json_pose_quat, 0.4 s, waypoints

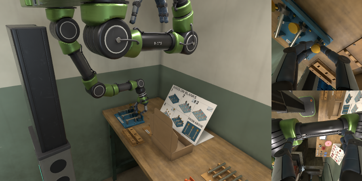R 262 -219 1630, 0 0 -100, 100 0 0, 126, tips 0 -75 146, 12 74 147, -12 74 147. L 566 222 940, -11 22 -97, 43 -87 -25, 16, tips 0 17 145, 12 -16 146, -12 -15 146. Base. Camera -189 -737 1642, 55 74 -39, 80 -60 0
{"right": {"position": [0.262, -0.219, 1.630], "rotation": [0.000, -0.707, -0.707, 0.000], "gripper": 0.126, "thumb": [0.000, -0.075, 0.146], "index": [0.012, 0.074, 0.147], "middle": [-0.012, 0.074, 0.147]}, "left": {"position": [0.566, 0.222, 0.940], "rotation": [0.123, -0.965, -0.229, 0.028], "gripper": 0.016, "thumb": [0.000, 0.017, 0.145], "index": [0.012, -0.016, 0.146], "middle": [-0.012, -0.015, 0.146]}, "base": [0.000, 0.000, 0.000]}

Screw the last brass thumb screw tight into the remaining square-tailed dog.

{"right": {"position": [0.261, -0.219, 1.630]}, "left": {"position": [0.564, 0.221, 0.942], "rotation": [0.115, -0.945, 0.303, -0.037], "gripper": 0.001, "thumb": [0.000, 0.003, 0.139], "index": [0.012, -0.006, 0.142], "middle": [-0.012, -0.004, 0.142]}}
